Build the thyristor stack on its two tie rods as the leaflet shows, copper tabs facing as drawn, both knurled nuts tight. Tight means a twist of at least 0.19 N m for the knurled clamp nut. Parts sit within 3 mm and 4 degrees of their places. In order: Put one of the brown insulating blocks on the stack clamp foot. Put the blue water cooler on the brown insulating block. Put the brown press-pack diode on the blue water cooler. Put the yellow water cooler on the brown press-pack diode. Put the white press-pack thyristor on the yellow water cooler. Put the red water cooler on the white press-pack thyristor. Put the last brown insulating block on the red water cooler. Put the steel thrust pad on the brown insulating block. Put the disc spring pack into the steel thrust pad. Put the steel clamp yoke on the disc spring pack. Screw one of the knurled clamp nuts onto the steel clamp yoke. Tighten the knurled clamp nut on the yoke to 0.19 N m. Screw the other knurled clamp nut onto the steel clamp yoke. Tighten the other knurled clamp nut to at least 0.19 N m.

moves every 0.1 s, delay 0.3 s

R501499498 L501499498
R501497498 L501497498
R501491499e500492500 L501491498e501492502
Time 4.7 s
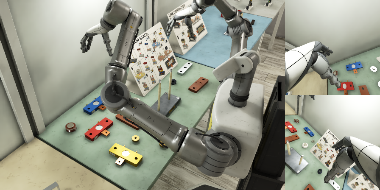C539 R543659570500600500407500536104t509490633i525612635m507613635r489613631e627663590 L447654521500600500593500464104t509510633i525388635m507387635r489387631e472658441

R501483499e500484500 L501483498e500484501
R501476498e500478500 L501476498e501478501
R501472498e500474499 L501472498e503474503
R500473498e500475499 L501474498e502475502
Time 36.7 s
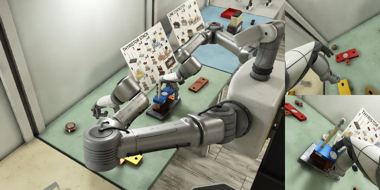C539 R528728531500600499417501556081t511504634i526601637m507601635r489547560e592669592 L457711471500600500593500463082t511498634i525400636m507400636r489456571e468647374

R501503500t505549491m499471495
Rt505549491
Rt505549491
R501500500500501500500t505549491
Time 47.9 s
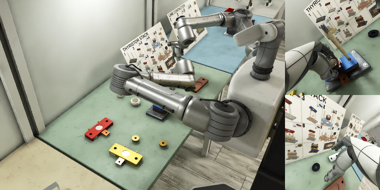C539 R544710592500600500493500600098t509493634i525604637m507609635r489543571e627652598 L524726533500600500582500443045t514480634i526419635m507419635r489453560e478654463

Lt503455483
L500499498t503455483
Lt503455483
Lt503455483
L500498498t503455483
Lt503455483
Lt503455483
L501499499t503455483
L503501500t503455483
L503504500t503455483
L502505500t503455483
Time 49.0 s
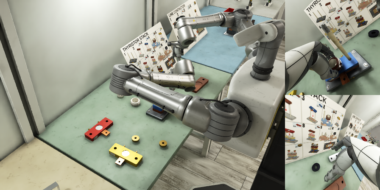C539 R544710593500600500493500600098t509493634i525604637m507609635r489543571e627652598 L523726533500600500582500443045t514480634i526419635m507419635r489453560e478654463

L500506499t503455483
L500507498t503455483
L500505498t503455483
Lt503455483
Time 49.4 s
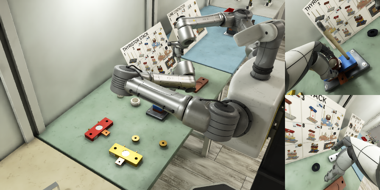C539 R545710593500600500493500600098t509493634i525604637m507609635r489543571e627652598 L524728534500600500582500443045t514480634i526419635m507419635r489453560e479656464

Lt503455483m499523492
Lt503455483
Lt503455483
Lt500476495i499513498m500512497
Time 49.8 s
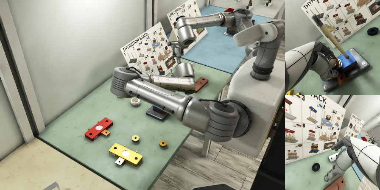C539 R544710592500600500493500600098t509493634i525604637m507609635r489543571e627652598 L524730533500600500582500443045t513480634i526419635m507419635r489453560e479657464

L501499499t500501500i500501500m501500500
Li500499500
Lm500499500
L501496498t500499500i500499500
L501490498t500500499i500499500m500499500
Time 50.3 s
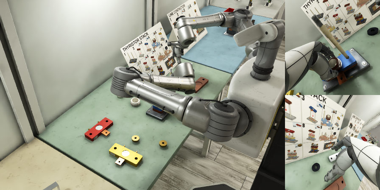C539 R545710592500600500493500600098t509493634i525604637m507609635r489543571e627652598 L524730533500600500582500443047t513481634i526418635m506418636r489453560e479657464

L500479499t499504500i500496500m500496500
L500467499t499508499i499491500m500492499r500502505e499476497
L500455499t499509500i500489500m500490499e500467496
L500445499t499508500i500489500m500490500r500501506e501463494
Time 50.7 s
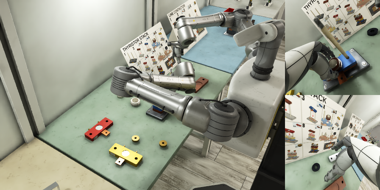C539 R544710593500600500493500600098t509493634i525604637m507609635r489543571e627652598 L524729533500600500582500443050t513483634i526416635m506416636r489453560e479656464

L500443499t499508500i500490500m500490500r500501506e501463492
L501448499t499509500i500489500m500490500r500501505e503467493
L496458497499502500500t498510500i500489500m500489500r500502504e500474489
L488469494500504500500t498511500m500489500r500501502
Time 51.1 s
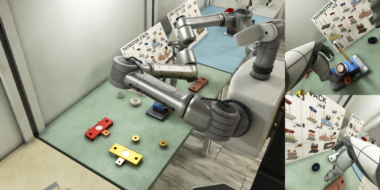C539 R545710593500600500493500600098t509493634i525604637m507609635r489543571e627652598 L524710534500600500582500443070t512492633i526405635m507406635r489455565e478643461

L477477489500509500500t498510499i500496500m500491500
L466482482500514500500i500496500
L459487475500518500500
L456492469500521500500t500501500
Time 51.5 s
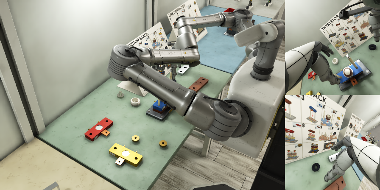C539 R545710593500600500493500600098t509493634i525604637m507609635r489543571e627652598 L522692533500600500580500440095t510504634i526392635m507393636r489457571e478631456

L458495465500522500500e480509427
L461498462500522499500e487508425
L464501460500523499500e494509427
L466504458500523500500e500508429
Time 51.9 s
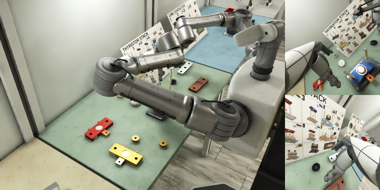C539 R544710592500600500493500600098t509493634i525604637m507609635r489543571e627652598 L505686523500600500562500421104t509510633i526389635m507388635r489457571e467632431

L469507455500522500500e506505432
L473510453500522499500
L477512452500522499500
L479515452500522500500
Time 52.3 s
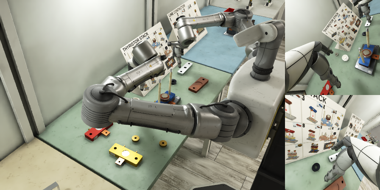C539 R545710592500600500493500600098t509493634i525604637m507609635r489543571e627652598 L489687506499600500531500405104t509510633i526390636m507388635r489457571e464635398

L483518451500521500500
L486521451499521499500
L490526451498520499500
L494530452499519499500
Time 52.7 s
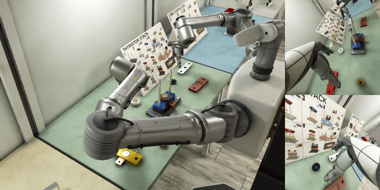C539 R544710592500600500493500600098t509493634i525604637m507609635r489543571e627652598 L478692485499600501497501400104t509510633i526390636m507388635r489457571e470636372

L496534455499517499500
L499538459499515500500
L501541465498512500500e505507491
L503543473498509499500e500509497
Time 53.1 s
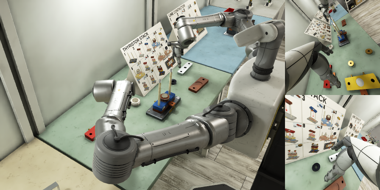C539 R544710592500600500493500600098t509493634i525604637m507609635r489543571e627652598 L473703464499600501468501405104t509510633i526390636m507388635r489457571e479638356

L503542481499507500500
L502541487499504500500
L502533493499502500500
L502522498
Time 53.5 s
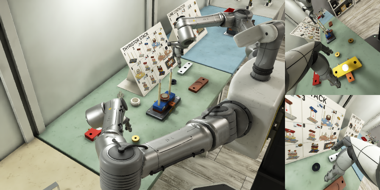C539 R544710592500600500493500600098t509493634i525604637m507609635r489543571e627652598 L472721449500600501451501413104t509510633i526390636m507388635r489457571e482641350

L501512500
hold
hold
L501499499
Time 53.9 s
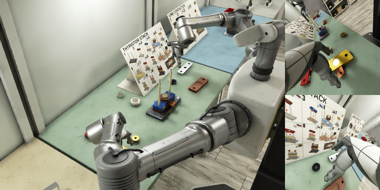C539 R544710592500600500493500600098t509493634i525604637m507609635r489543571e627652598 L473736445500600500447500415104t509510633i526390636m507388635r489457571e480647351

L501499499
L502501500t501496501i500501500m500503500
L503504501t500493502i499500500m500502500
L504509501t500481503i499505501m500508500r500500498
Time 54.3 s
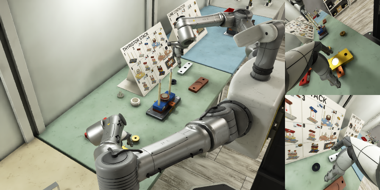C539 R544710592500600500493500600098t509493634i525604637m507609635r489543571e627652598 L473737445500600500447500415104t509510633i526390636m507388635r489457571e480647351

L503515500t500499500i500498499m500502500r500500501
L502516500t499498500m500503500r500499500
L502512500t499489500i500502500m500507500r500499498
L502507499t499505499i501496498m500499500r500500501
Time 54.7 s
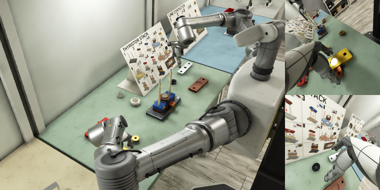C539 R544710592500600500493500600098t509493634i525604637m507609635r489543571e627652598 L474740446500600500447500415088t510499636i525395637m507393635r489457570e479648352

Li501495497r500501501
Lt499508498i501494496
Lt499504499
Lt500501500i500499500m500498500
